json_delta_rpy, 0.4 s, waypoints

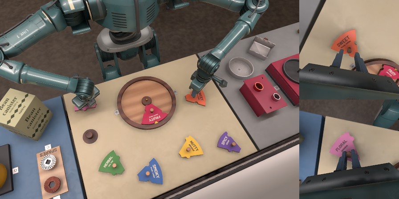R 256 -297 27, -27 -13 -95, -42 91 0, 14. L 405 192 61, -1 0 -100, 45 -89 0, 35. Base. Camera 753 -209 871, -42 20 -88, 38 93 3

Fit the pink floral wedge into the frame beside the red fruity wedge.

{"right": {"position": {"x": 1.5, "y": 1.8, "z": 48.1}, "rotation": {"roll": 0.1, "pitch": 0.0, "yaw": -1.0}, "grip": 0.00}, "left": {"position": {"x": 0.2, "y": -0.3, "z": 0.2}, "rotation": {"roll": 0.1, "pitch": -0.1, "yaw": 0.0}}}
